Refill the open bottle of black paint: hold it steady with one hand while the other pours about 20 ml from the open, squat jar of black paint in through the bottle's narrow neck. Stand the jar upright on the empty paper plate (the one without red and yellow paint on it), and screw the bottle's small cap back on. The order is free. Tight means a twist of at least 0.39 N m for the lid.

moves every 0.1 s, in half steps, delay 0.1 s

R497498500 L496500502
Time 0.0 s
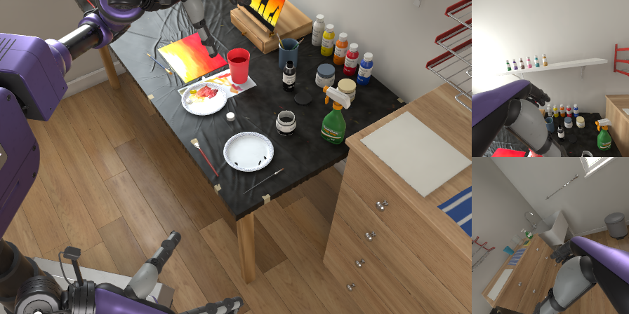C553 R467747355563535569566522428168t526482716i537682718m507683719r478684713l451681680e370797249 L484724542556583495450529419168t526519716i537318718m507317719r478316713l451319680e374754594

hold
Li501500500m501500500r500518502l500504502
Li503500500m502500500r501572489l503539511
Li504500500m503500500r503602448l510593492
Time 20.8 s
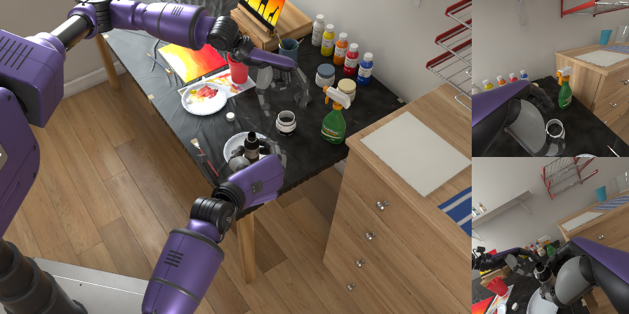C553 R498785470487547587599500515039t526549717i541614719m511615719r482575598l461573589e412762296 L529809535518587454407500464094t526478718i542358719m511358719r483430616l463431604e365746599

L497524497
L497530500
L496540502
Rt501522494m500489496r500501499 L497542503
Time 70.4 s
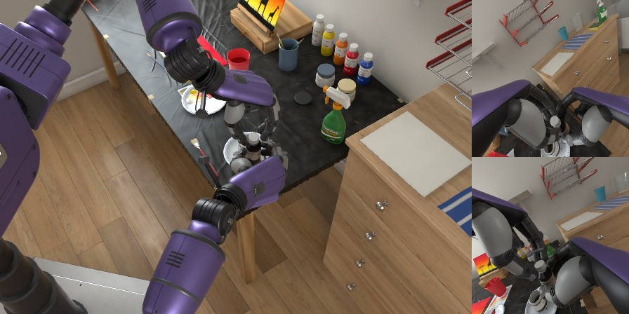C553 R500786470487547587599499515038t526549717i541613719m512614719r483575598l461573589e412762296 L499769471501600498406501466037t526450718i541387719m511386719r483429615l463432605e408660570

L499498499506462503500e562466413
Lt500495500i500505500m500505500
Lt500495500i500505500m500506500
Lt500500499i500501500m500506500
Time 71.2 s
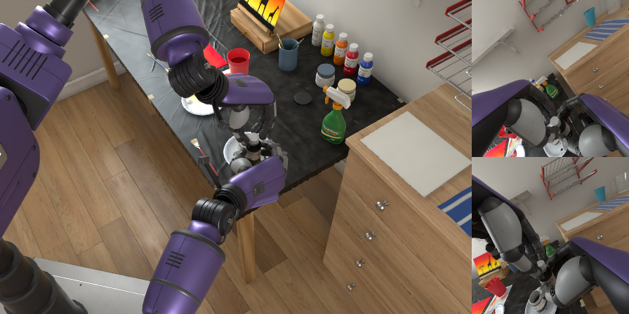C553 R500786469488548587599499514038t526549717i541613719m512614719r483575598l461573589e412762296 L499769471500600500417501445023t526445717i542392720m511399720r483429615l463432605e417651556

Lm500505500
Lt500497499i500503499m500501499l501500499
Lt501493498i499504499m500501498r500500495l501499496
Lm500501498l501499495
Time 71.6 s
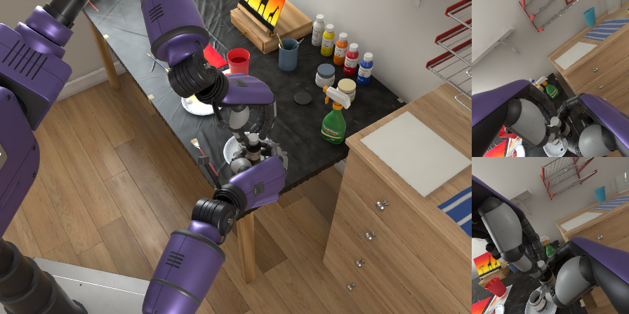C553 R500786469488547587599499514038t525549717i541613719m512614719r483575598l461573589e412762296 L499769471500600500417501445021t526445717i542393719m511403719r483429615l463432604e417652556

Lt500494499i499504499m500503499r500500495l501499496
Lt500492498i500505498r500499495l501499496
Lt501491498m500504498r500499495l501499496
Li499505499r500499495l501499496
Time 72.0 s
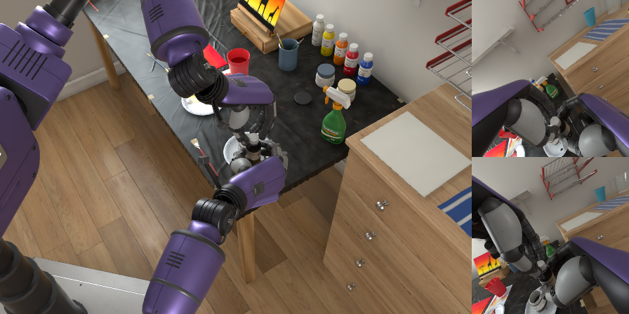C553 R500786469488547587599499514038t526549717i541613719m512614719r483575598l461573589e412762296 L499769471501600500417501445019t526444717i542394719m511403719r483429608l463430597e417652556

Lt501491498i499506499m500504498r500499495l500499496
Lr500499495l500499496
Lt501490498i499507498r499499495l500499496
hold
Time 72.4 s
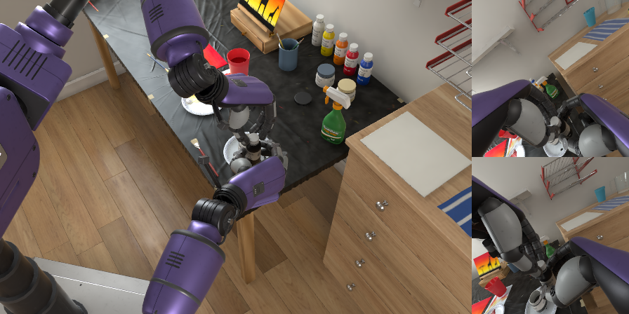C553 R500786469488547587599499514038t526549717i541613719m512614719r483575598l461573589e412762296 L499769471501600500417501445018t526444717i542394719m511404718r483428602l463428592e417652556

Rt504523494m499491497 Lr499498497l500499498
Lt501492498i499505498m499503499r500498499
Lt500497500i500502500m500501500r500499500l501500500
Lt500501500i500499500m500499500r500501501l501501501
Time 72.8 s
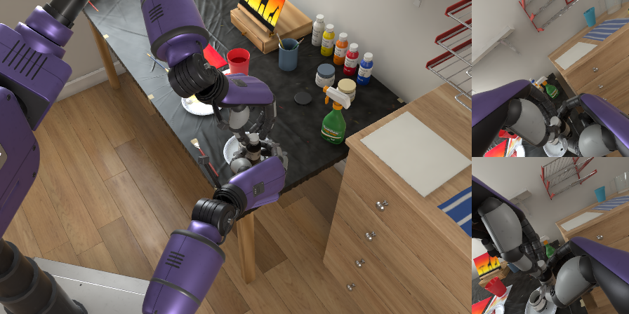C553 R500786469488547587599499514038t526549717i541613719m511614719r483575598l461573589e412762296 L499769471501600500417501445018t526443717i542394719m511404718r483427599l462427590e417652556

Lt500502500i500498500m500498500
Lt500503500i500497500m500497500
Lt500504500i500496500m500496500
Lt500507500i500493500m500482501r500501507l501502506
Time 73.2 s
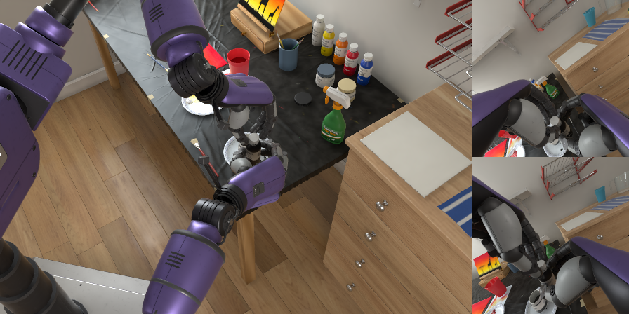C553 R500786469488547587599499514038t526549717i541613719m511614719r483575598l461573589e412762296 L499769471500600500417501445024t526446718i542390720m511401718r483428600l462428591e417652556

Lt500504500i500495500m500484501r500501506l500502506
Lm500490500l500501504
Lm500498500r499499506l501503505
Lr500499506l502503505
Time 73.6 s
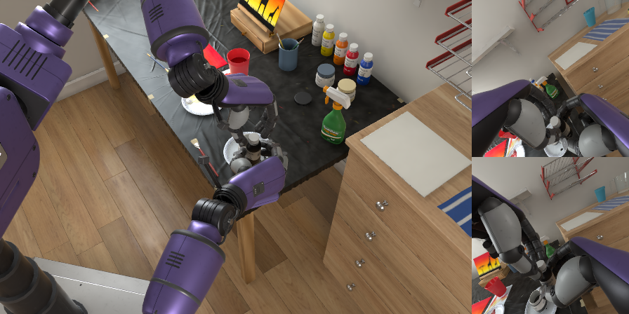C553 R500786469488548587599499514038t526549717i541613719m511614719r483575598l461573589e412762296 L499769471500600500417501445040t526451718i542385720m511385719r483429606l462430596e417652556

R493498502494500497500e510474504 Li499500500r500499506l502502505
R493496502487500496500e517454505 Lr500500504l501500503
R493492502484500494500e522442506 Ll500499502
R494492500483500495500e522442509 Lr500501502l500499502
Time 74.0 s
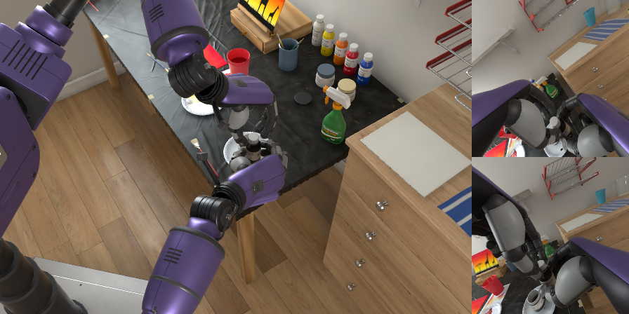C553 R499786469489552585599498514038t526549717i541613719m511614719r483575598l461573589e413759296 L499769471500600500417501445040t526451718i541385720m511385719r483428614l463433603e417651556

R494496500489500498500e516456506 Lr500501502
Lr500501501
hold
hold
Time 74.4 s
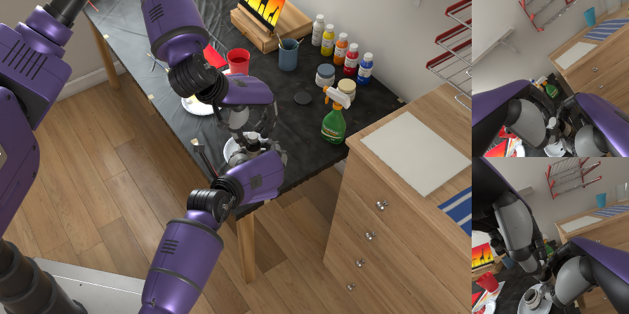C553 R499786469490558581599497514038t526549717i541613719m511614719r483575598l461573589e416752297 L499769471500600500417501445040t526451718i541385720m511385719r483429616l463432604e417651556

hold
Lt500496500i500504500m500503500
Lt500495500i500506500m500505500
Lt500495500i500506500m500505500
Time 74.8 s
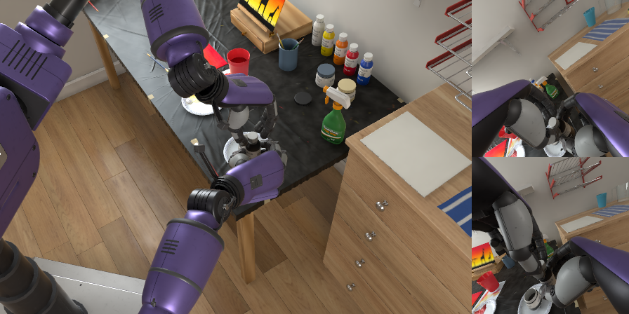C553 R499786469490558581599497514038t526549717i541613719m511614719r483575598l461573589e416751296 L499769471500600500417501445036t526449718i541387720m511387719r483429615l463432604e417651556

Lt500495500i500506500m500505500
Lt500496500i500506500m500505500
Lt500496500i500506500m500505500
Lt500501500i500502500m500505500
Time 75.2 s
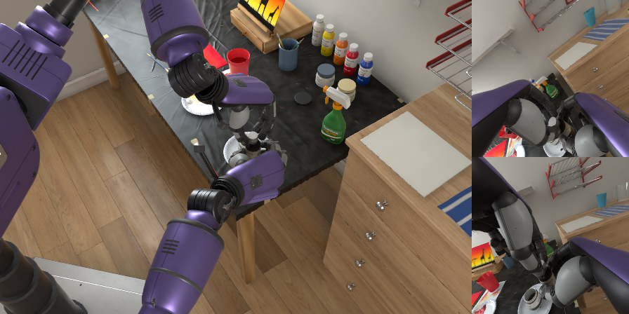C553 R499786469490558581599497514038t527549717i541613719m511614719r483575598l461573589e416751296 L499769471500600500417501445024t526444718i541395720m511394719r483429615l463432604e417651556

Rt502523494 Lm500501500
Lt501493498i500505498m500502499r500500499l500499499
Lt501486497i499507498m500503498r500500495l501499495
Lt501486497m500504498r500500495
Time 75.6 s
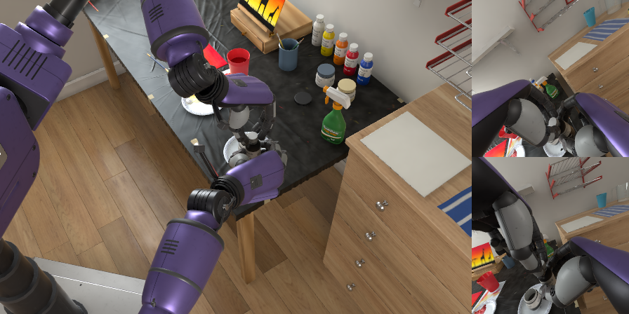C553 R499786469490558581599497514038t526549717i541613719m511614719r483575598l461573589e416751296 L499769471500600500417501445022t526444718i542397720m511396719r483429615l463431604e417651556

Lr500500495l502499496
Li499507498r500499495l501499496
Lr500499495l501499496
Lr500499495l500499496
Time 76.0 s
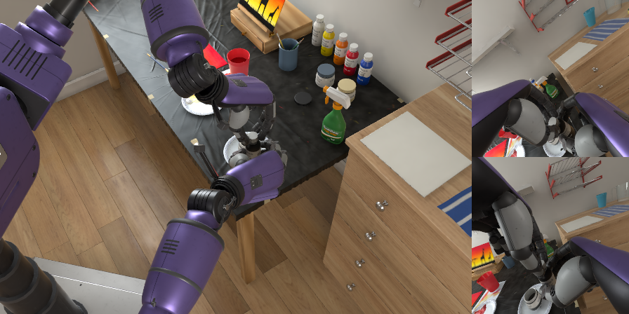C553 R499786469490558581599497514038t526549717i541613719m511614719r483575598l461573589e416751297 L499769471500600500417501445020t526443718i542396720m511395719r483429608l463430597e417651556

Lr499499495l500499496
hold
L499498501500514500500t502484495i498509497m499507497r499499496l500499496
L499498501500546500500t502482495i498510497r500498496l500499497
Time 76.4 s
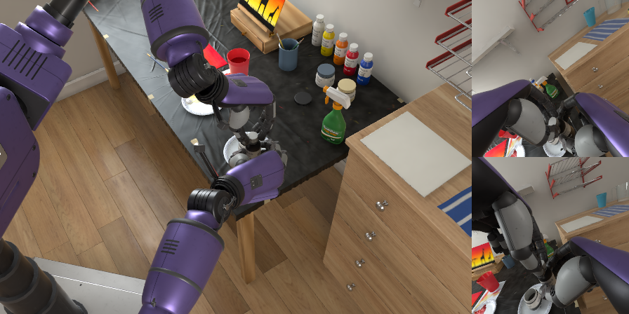C553 R499786469490558581599497514038t526549717i541613719m511614719r483575598l461573589e416751297 L499769471500600501416501446020t526443718i542396720m511396719r483428602l462429592e417651556

L496498504500570500500t502480494i498511496m499508496l500499497
L495496506497574500500t502478493i498512496m500509496r500498498l500499499
L496496504496570499500t502476492i497513495m500510496r499497498
L499496501496566496500r499498499
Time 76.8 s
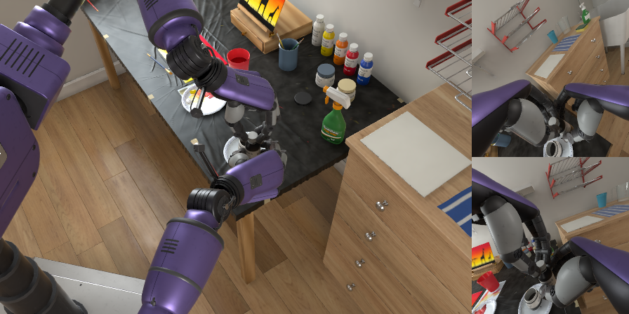C553 R499786469490558581599497514038t526549717i541613719m511614719r483575598l461573589e416751297 L499769471499600502400499492019t526442717i542397720m511397718r483426598l461427589e407661572

R496500499 L497498503496562496500e466532537
L497496503496556499500e475492513
L497494500496550499500e487474496
L499494501496544499500e498480493
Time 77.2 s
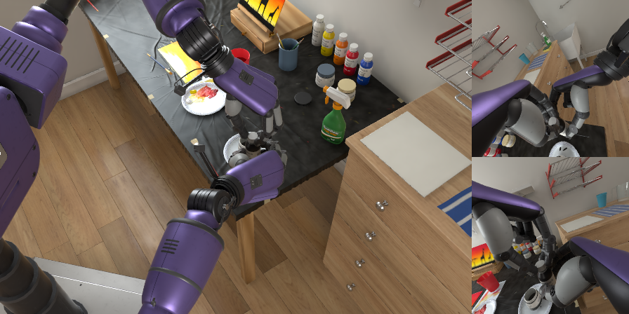C553 R499786469490558581599497514038t526549717i541613719m511614719r483575598l461573589e416751297 L499769471499600502408498538019t526441717i541396719m511397718r482425598l461427589e396669582

L499496504497542497500
L499496504497542497500
L497496503496544499500
L500494503497544500500
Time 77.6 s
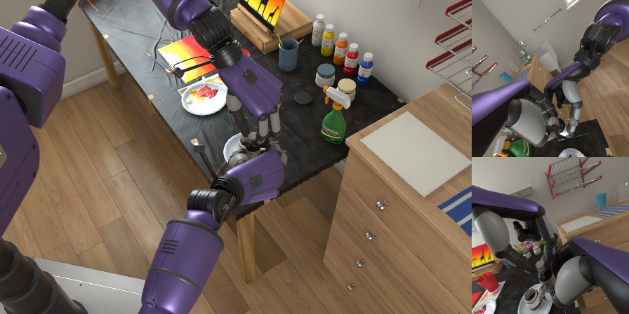C553 R499786469490558581599497514038t526549717i541613719m511614719r483575598l461573589e416751296 L499769471500600502426499567019t527441717i541396719m511397718r482425598l461427589e393671585

L499496504497544500500
L499496501497546500500
L497496503497548500500
L499496501499550501500
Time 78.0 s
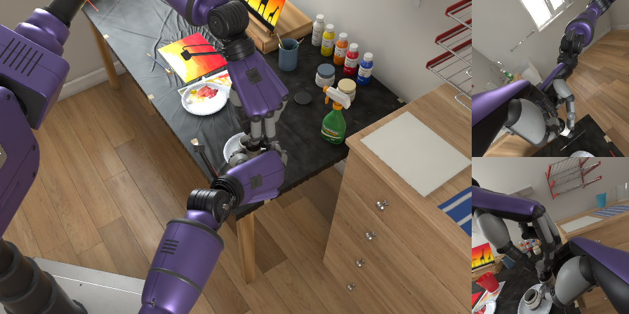C553 R499786469490558581599497514038t527549717i541614719m511614719r483575598l461573589e416751296 L499769472501600501455499589019t527441717i541396719m511397718r482425598l461427589e397678586

L497496500499554501500
L499496499499560501500
L499496499499558501500
Rt500523494 L499496499500554503500
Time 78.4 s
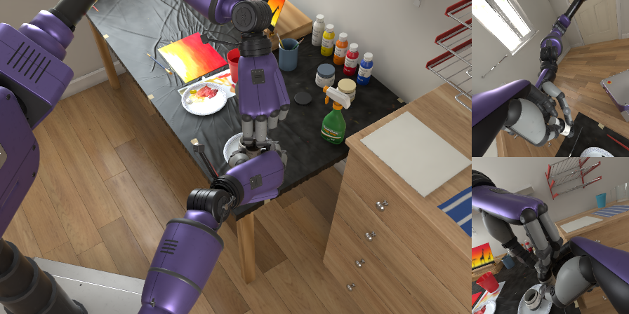C553 R499786469491558581599497514038t527549717i541613719m511613718r483575598l461573589e416752296 L499769472501600500497500600019t529441717i541396719m511397718r482425598l461427589e406680581

L496496499500552503500t498476493i498515496m500508497
L497496497501550501500
L497498500503550503500t494477492m500506497
Rt499525493i499489497m500494498 L497498500504552501500
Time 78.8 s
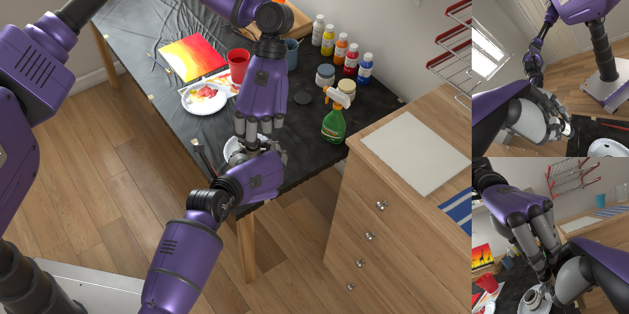C553 R500786469491558581599497513038t527548718i541612719m511612718r483575598l461573589e416752296 L499769471501600498535501594018t533440717i542395720m511398718r482425598l461427589e417680573

L497498497504552501500t491478492i497516494
L497496497504552501500
L496496499504536501500
Lt488478493
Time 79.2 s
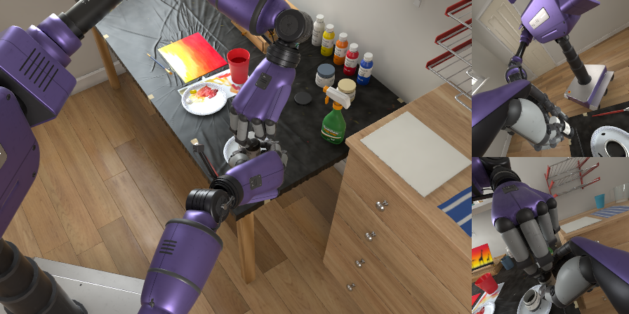C553 R500786469492558581599497512038t528547718i541612718m511612717r483575598l461573589e415752296 L500769471501600498566501575017t535440717i542394720m510400717r482425598l461427589e427678562

hold
Lt486479492
Rt498526493i499490498m500496500
L497498500500514500500
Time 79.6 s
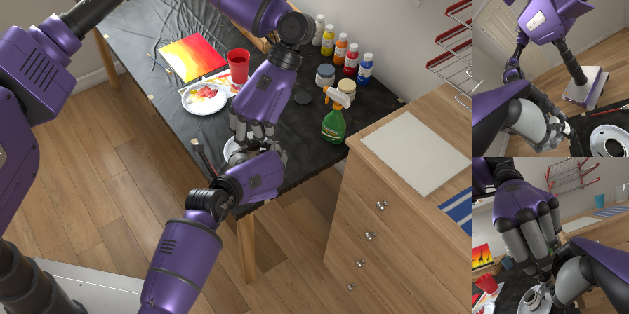C553 R500786469492558581599497512038t528547718i541612718m511611717r483575598l461573589e415752297 L499769471500600500568500574017t534440717i542395720m510400717r482425598l461427589e429677559

L497496500500524500500t485478493m500504499
L497498500503530500500
L496498502503530500500
L496498502503522500500
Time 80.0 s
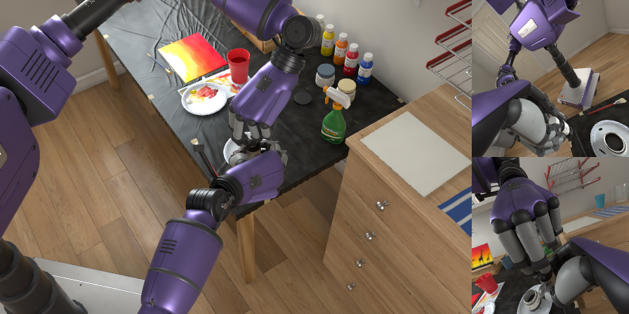C553 R500786469492558581599497513037t528549718i541611719m511613718r483575598l461573589e416752297 L499769471500600499578500562017t532440717i542395720m510399718r482425598l461427589e432677556

Rt496524493m500493499 Lt486478492i497516495m501505498
hold
hold
R497496500500500500500
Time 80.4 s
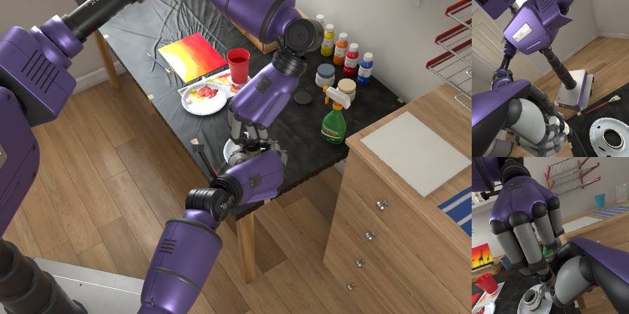C553 R500786469492558581599497513037t527549718i541611719m511614718r483575598l461573589e416752297 L499769471500600500582500558017t527440717i542394720m510399718r482425598l461427589e434677553

hold
R494498500
hold
hold
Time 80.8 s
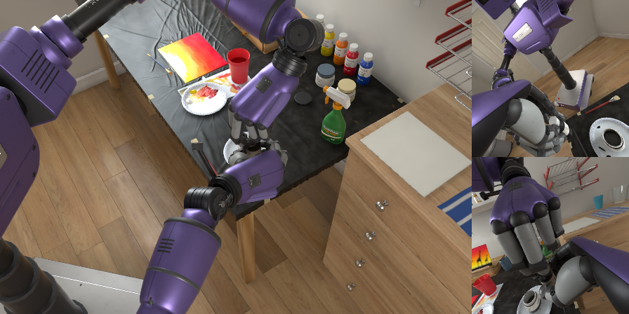C553 R500786469493558581599497511037t526549718i541611719m511614718r483575598l461573589e415753297 L499769471500600500582500558017t526440717i542394720m510399718r482425598l461427589e434677553

Rt498518495i499494498m500494498
Rt499506499i500498500m500498500
Rt500499500i500501500m500501500l500500501
Rt500499500i500502500m500503500l500500501
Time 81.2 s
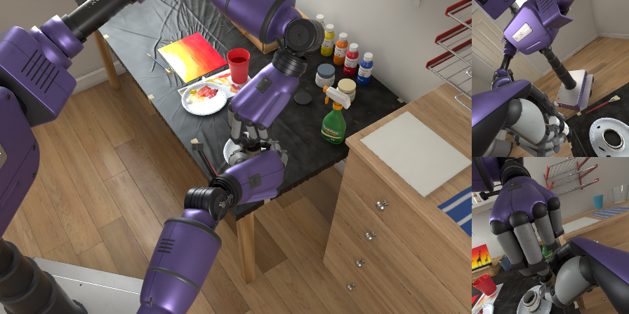C553 R500786469493558581599497511039t527547718i541610719m511614719r483575598l461573589e415753297 L499769471500600500582500557017t523440717i542395720m510398718r482425598l461427589e434677553

Rt500497500i500504500m500503500r501500500l499500500 Lt498479493
Rt500497500i500504500m500504500 Lt504483495i497512496
Rt499491499i500511500m500508500r501496505l501497504 Lt509488497i498509497m500508497r500499499l501500499
Rt499494499i500512500r500496511l501498505 Lt510488498
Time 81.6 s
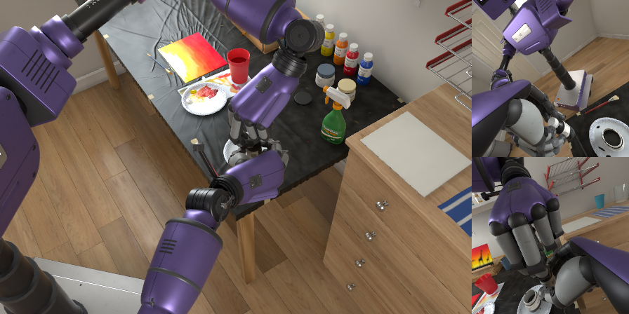C553 R500786469492558581599497512047t527544718i541616719m511619719r484575598l460573590e416752297 L499769471500600500582500557016t515439716i542398719m511394719r482425598l461427589e434677553

Rt500497500i500507500r499499508l502497509 Lt509487497i497509497l501500500
Rr499499505l501499504 Lm500506498
Rm500501501r499499504l501500503
Ri500499500r499500504l501500503 Lt504484495i497511496m500504498
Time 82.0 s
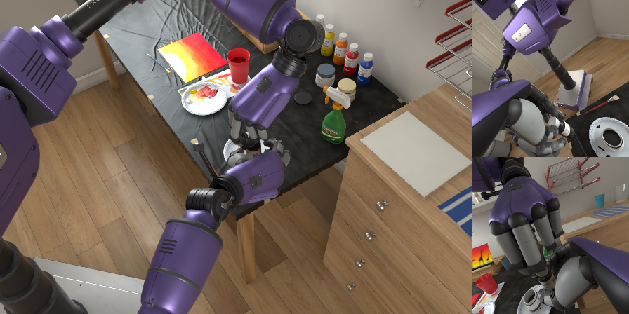C553 R500786469492558581599497512060t526539718i541626719m511624719r483571608l462570598e416752297 L499769471500600500582500557018t521441717i542397720m511397719r482424598l461427589e434677553

Rr500500504
Rr500500504l500500503 Lt504483495i497513496m500505498
Rl500500503
R494500500t500495500i500504501m500504500r500499502l501499502 Lt505482495i497514495
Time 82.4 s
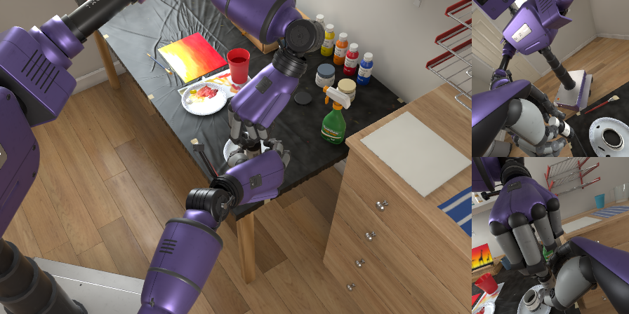C553 R500786469492558581599497512060t526539718i541625719m511625720r483571614l462570602e416752297 L499769471500600500582500557018t522441717i542396720m511397719r482424598l461427589e434677553

R494500497500498500500t500493500i500507501m500506500 L496498504500498500500m500506498
R494502492500496500500i500506500l501499501 L495498512500496500500t505481495i497515495
R498498485 L493496523500494500500
R499496477 L492496533500490500500
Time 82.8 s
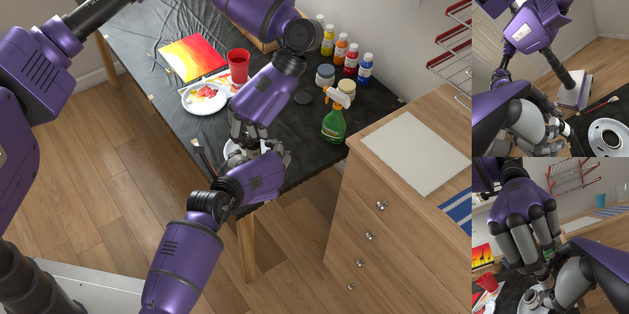C553 R499786468490558581599497514072t526533718i541631720m511631720r483570615l463568604e416752296 L499769473500600500581500558018t523441717i542396720m511397719r482424598l461427589e434677554

R498492469 L492498544500486500500t505480494i497516494
R500492462e503478470 L496498555500482500500t505478493m500507497
R503494452 L500500562499476501500i496517494
R504496445 L505498566499472501500
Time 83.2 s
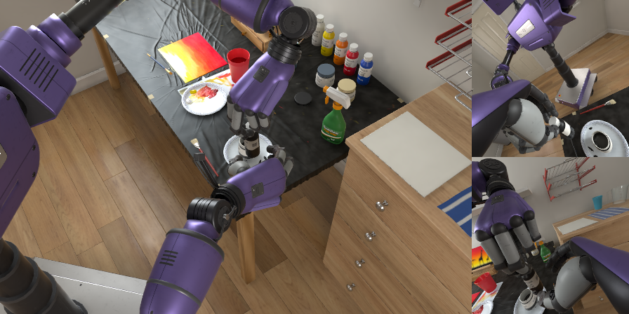C553 R501785460491558581599496513073t526532718i541632719m511631720r483570615l463568604e415750290 L498769483500600501574499567017t524441717i543396720m511398719r482424598l461427589e428678561

R503496440 L510500569500470500500t505478493
R504494439 L516500569500468500500
R504496442 L520502570500464500500
R504498447e500470465 L525502568501464499500
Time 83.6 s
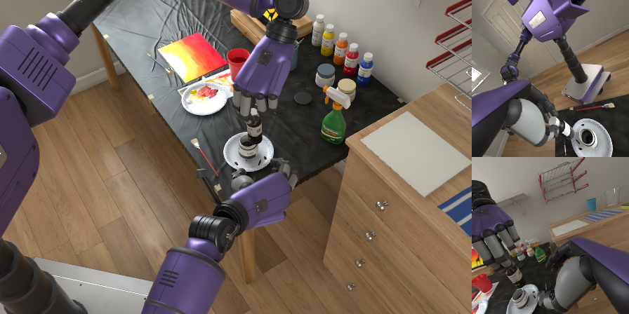C553 R503784447491557581599496513073t526532718i541632719m511631720r483570615l463568604e413749279 L502770497500600500556501583018t524441717i542396720m511398718r482424598l461427589e419682571

R501500457499496501500 L523502567501464499500
R500498465 L523500567501464499500
R497500476 L523500567501464499500t506478494i496518494
R496498486 L525500568501462499500
